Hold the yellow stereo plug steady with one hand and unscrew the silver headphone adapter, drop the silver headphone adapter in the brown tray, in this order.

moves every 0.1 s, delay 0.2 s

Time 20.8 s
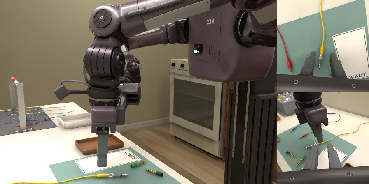C510 R483547415480538410402500522019e479504552 L481565388495600499485500599030e556471386

hold
hold
hold
hold
hold
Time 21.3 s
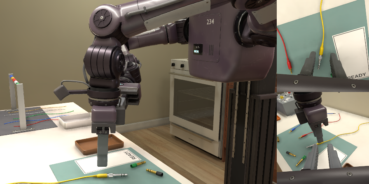C510 R483547415480538410402500522019e479504552 L481565388495600499485500599030e556471386

hold
hold
hold
hold
hold
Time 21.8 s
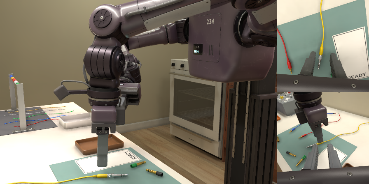C510 R483547415480538410402500522019e479504552 L481565388495600499485500599030e556471386

hold
R500499502495508480500 L500505501500502500490e492500505
R500499502490517459500 L500511500500503500500e492504504
R500500502489520452500 L500513500500504500500e494511501
R501500501489520452500 L500513500500504500500e496515499
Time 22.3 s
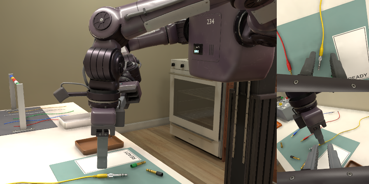C510 R483547415480538410407522530019e479506552 L481567388495600499487500599030e555470386

R501499501489520453500 L500512500
R501499501489520453500 L501509501
R501499501489520452500 L501506501
R501499501489520452500e513524500 L501503501500500500480
R501499501488520452500 L501501501
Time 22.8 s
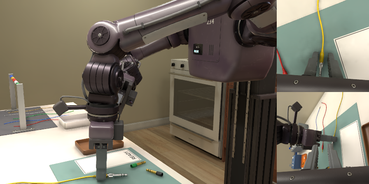C510 R483547416480538410479588542019e485521555 L481573388495600500491500600020e554475386

R500499501489520453500
R500500501489519453500
R501499501489520452500
R501500501489520452500e519523494
R501499500489520453500
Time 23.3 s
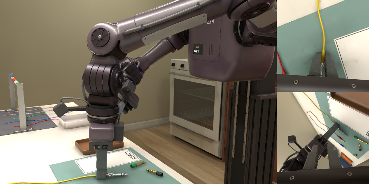C510 R483547416480537409571569513019e494536555 L481574387496600500491500600008e553476386

R500499501489520452500
R500500501490518456500
R501500501494511473500
R501499501498504491500
R500499501
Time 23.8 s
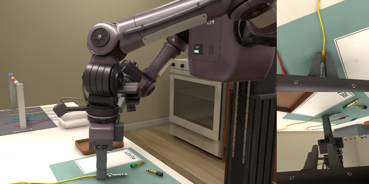C510 R483547416480538410596490475019e507549551 L481574387496600500491500600008e553476386

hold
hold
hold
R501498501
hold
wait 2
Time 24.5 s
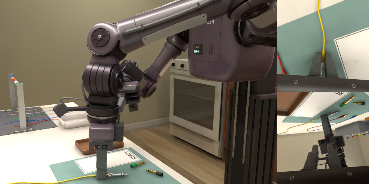C510 R483547416480538410595487473019e508550550 L481574387496600500491500600008e553476386

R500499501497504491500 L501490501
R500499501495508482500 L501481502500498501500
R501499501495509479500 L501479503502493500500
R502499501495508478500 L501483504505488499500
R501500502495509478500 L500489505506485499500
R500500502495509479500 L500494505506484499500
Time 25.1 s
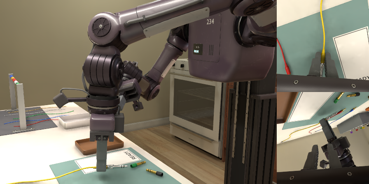C510 R483547415480537409587465466019e512553548 L481568388495600501487498599008e555474385

R501499501495509479500 L500495505507483499500
R500499501495509479500 L500495505507483499500
R501499501495509479500e512504491 L500495505507483499500
R501499501495509478500 L500495505507484499500
R500499501495508479500 L500495505507484499500
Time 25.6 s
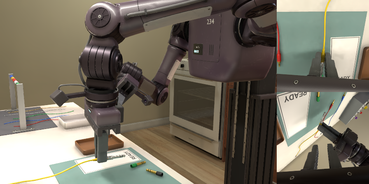C510 R483547416480537409558430458019e521557544 L480564390495599512457487589008e556475384

R500499501495508479500 L499494505506483499500
R501499501495509479500 L499494505506483499500
R501500502495509479500 L499495505507484499500
R501499502495509479500 L499495505507484499500
R501499501495509479500 L499494505506483499500
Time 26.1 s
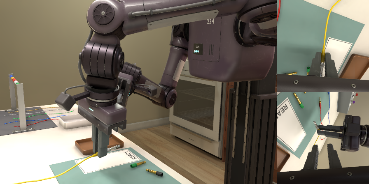C510 R482547415480537409517410459019e530560538 L479562392491597523430478568008e559478382

R500499501495509479500 L500494504506483499500
R500499501495509479500e508500491 L499495504507484499500
R501499501495509479500e498499499 L499495505507484499500
R500499502495509479500e494499501 L499495505507484499500
R500499502495509479500e498499498 L499494504506485499500
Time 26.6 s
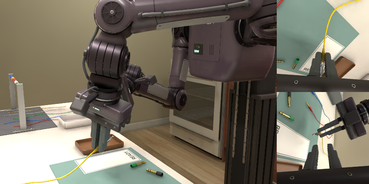C510 R483547415480537409472409469019e539561532 L479559394484594531412472539008e563481379

R501499501495508479500e499499497 L499495504505487499500
R501499501495508478500e500499496 L500496502503491500500
R501499501495508480500e499499498 L500498502502494500500
R501499501497505488500
R500499502499502496500
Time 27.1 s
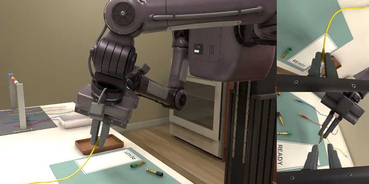C510 R483547416480537409433427484019e539561532 L478557395477590536405471512008e568484377

hold
hold
hold
hold
hold
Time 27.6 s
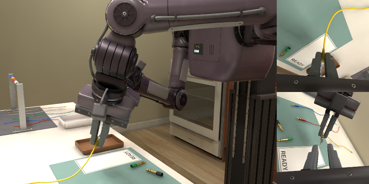C510 R482547416480537409425435490019e539561532 L478557395476590536405471510008e569484377

R499503496498499501500
R497508490495499501497
R496512487493499501500
R495512485493498501500e493498498
R495509482495499501500e485496496
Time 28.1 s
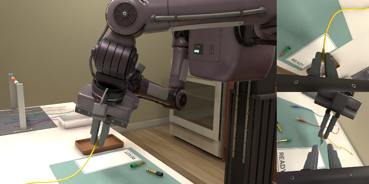C510 R482549413481534408426434491019e539560532 L478557395476590536405471510008e569484377

R496507480e481494494
R497505482500500500500e483493491
R498504485e485493492
R499502489e486494495
R499501494e489496497
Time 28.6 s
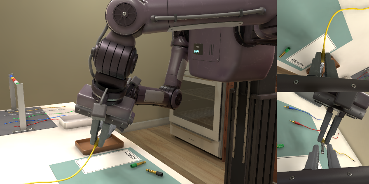C510 R479554402482528406426433494016e533558530 L477557395476590536405471510008e569484377

R500500498e494497498
hold
hold
hold
R500499501500500500484
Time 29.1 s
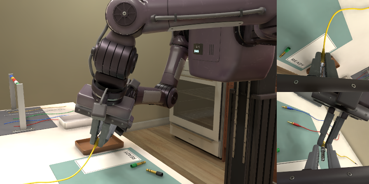C510 R479555398482528406426433494016e529557529 L478557395476590536405471510008e569484377

hold
hold
hold
hold
hold
hold
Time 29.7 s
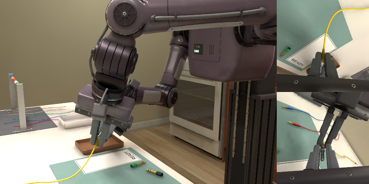C510 R478555398482528406426433494009e529557528 L477557395476590536405471510008e569484377

hold
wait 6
R500499502502496513500
R500499502506490535500
R500499502509486550500 L501499502
R500499502511484555500e461485517
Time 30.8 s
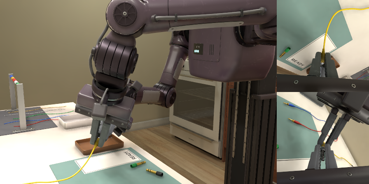C510 R479555398482528406438422489009e527556529 L477557395476590536405471509008e569484377

R500498501511484555500
R500498501510484554500
R501498501510484554500e468477509
R501498501510485555500
R500498501510485555500
